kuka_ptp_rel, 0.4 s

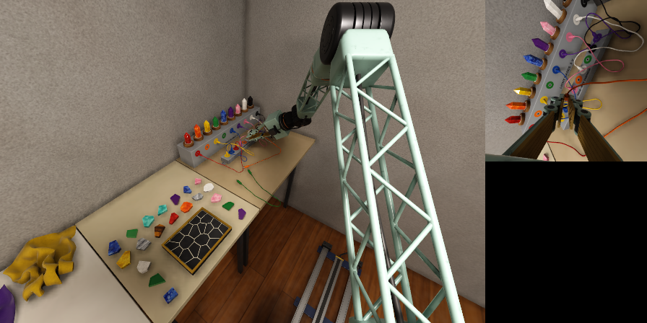R joints 6 54 90 85 43 -55, 1047 120 143, 45 64 -62, -16 -63 -76, 11. Torso joints 155. Base. Head -2 40. Camera 65 207 774, 77 -3 -64, -4 -100 0

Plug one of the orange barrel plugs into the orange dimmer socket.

PTP_REL {A1 -2.04, A2 1.68, A3 -9.35, A4 -16.13, A5 -2.66, A6 -14.09}
GRIP(0.0)
